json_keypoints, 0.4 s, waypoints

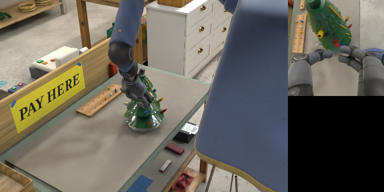R 588 -173 207, 17 -44 -88, -98 3 -20, 14, tips 0 -19 158, 15 18 161, -15 17 160. Base. Camera -152 899 1070, 46 -70 -54, -85 -53 -3
{"arm": {"points": [568.6, -119.4, 312.8, 605.3, -173.2, 210.5, 571.5, -172.3, 203.8], "thumb": [0.0, -19.3, 158.5], "index": [15.2, 17.9, 160.6], "middle": [-15.2, 17.4, 160.2]}, "base": [0.0, 0.0, 0.000]}

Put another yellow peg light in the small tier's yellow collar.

{"arm": {"points": [635.8, -104.7, 320.3, 670.6, -157.3, 216.7, 642.4, -141.8, 205.1], "thumb": [0.0, -18.8, 158.5], "index": [15.2, 17.8, 160.6], "middle": [-15.2, 17.3, 160.4]}}
